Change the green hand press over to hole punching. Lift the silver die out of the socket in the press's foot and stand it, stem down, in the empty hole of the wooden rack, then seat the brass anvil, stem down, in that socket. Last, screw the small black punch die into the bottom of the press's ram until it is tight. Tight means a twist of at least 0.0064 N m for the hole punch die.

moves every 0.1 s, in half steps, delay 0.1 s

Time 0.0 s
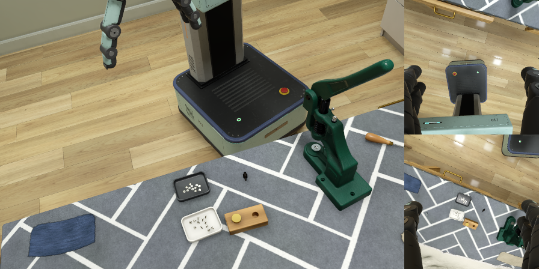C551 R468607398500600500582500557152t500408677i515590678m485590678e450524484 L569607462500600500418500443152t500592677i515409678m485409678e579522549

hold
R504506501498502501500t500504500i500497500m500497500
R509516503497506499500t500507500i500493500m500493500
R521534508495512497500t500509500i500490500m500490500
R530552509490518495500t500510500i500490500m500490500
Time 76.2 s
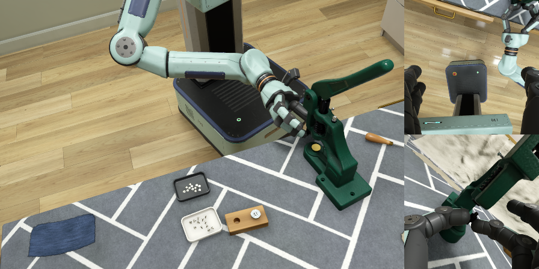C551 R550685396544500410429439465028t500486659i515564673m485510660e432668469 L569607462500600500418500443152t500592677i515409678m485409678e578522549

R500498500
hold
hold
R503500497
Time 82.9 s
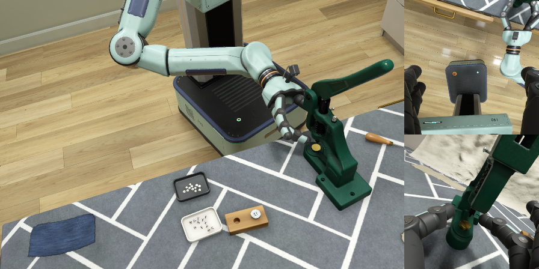C551 R551683395544508411418463456075t500462677i515597675m485522678e432668469 L569607462500600500418500443152t500592677i515409678m485409678e578522549

hold
Rt500511500m500496500
Rt500518500
hold
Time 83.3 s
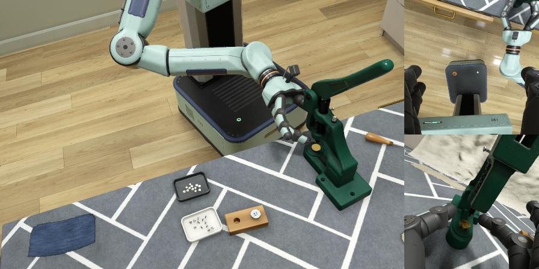C551 R551683395544509410418462457068t500468677i515597675m485521678e433668469 L569607462500600500418500443152t500592677i515409678m485409678e578522549

hold
hold
hold
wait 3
R513500502e512490486
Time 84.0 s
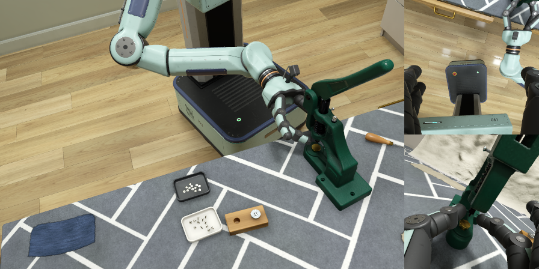C551 R551683395544509410418462457055t500480677i515597675m485519678e433668469 L569607462500600500418500443152t500592677i515409678m485409678e578522549

R524500503e523482474
R520500496e518484477
R507500489
R506498486m500497500
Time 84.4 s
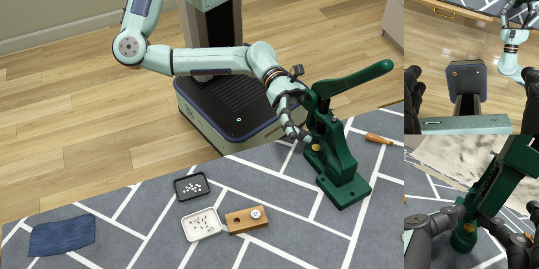C551 R553684394543509410418462457056t500480677i515597675m485520678e436666465 L569607462500600500418500443152t500592677i515409678m485409678e578522549

R510498484m500496499
R513498487m500493498
R514500491m500491497
R520500491m500490497
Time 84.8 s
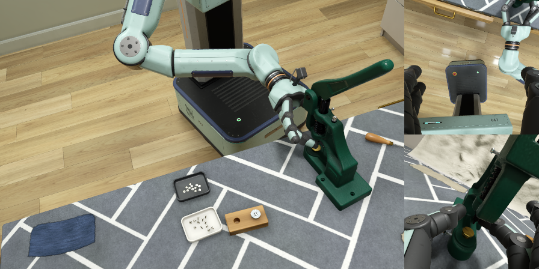C551 R555683391543509410418462457056t500480677i515597675m485521679e437665464 L569607462500600500418500443152t500592677i515409678m485409678e579522549

R522500491m500490496
R502500487m500491497
R477500482m500493497
R464500478m500498500
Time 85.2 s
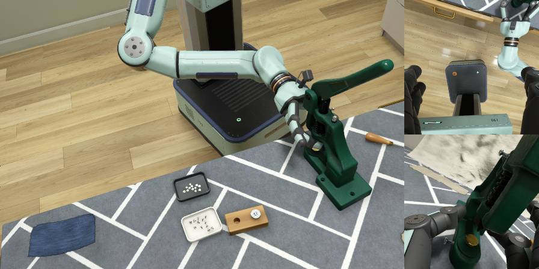C551 R557683389544509410418462457053t500480677i515597675m485514676e440664462 L569607462500600500418500443152t500592677i515409678m485409678e578522549

R462500481m500505502
R477500499m500507502
R492500520m500506502
R498500526t500502499
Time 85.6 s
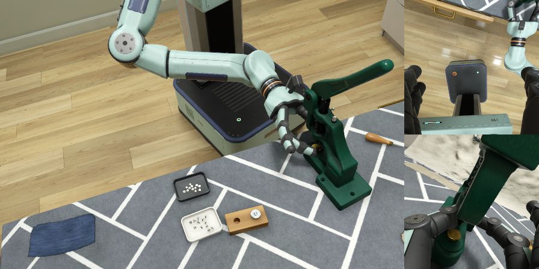C551 R551683386544509411418463456054t500479677i515597675m485515677e434661462 L569607462500600500418500443152t500592677i515409678m485409678e578522549

R499500521t500503499
R495500516t500504498
R490500514t500505498
R487500511t500506498
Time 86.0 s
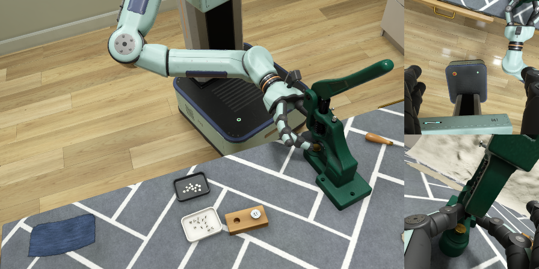C551 R550684391544509410418462456055t500479677i515597675m485518678e433663465 L569607462500600500418500443152t500592677i515409678m485409678e578522549

R486500509t500506498
R499500511t500506498
R515498514500500500500t500505499
R530498514t500502501
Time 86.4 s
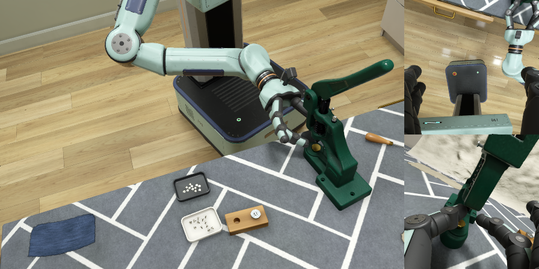C551 R549684393544509410418462457050t500484675i515597675m485518678e432664466 L569607462500600500418500443152t500592677i515409678m485409678e578522549

R530498509t500497502
R518498498t500495501
R505498490
R505498484m500498499
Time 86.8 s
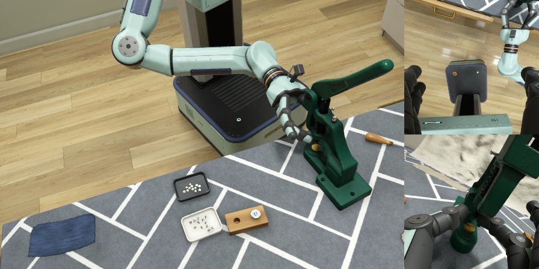C551 R553683395543509410418463457053t500482677i515597675m485520678e435665465 L569607462500600500418500443152t500592677i515409678m485409678e578522549

R510498484m500497499 L500500500
R515498487m500495498
R516498491m500493498
R520498491m500491497
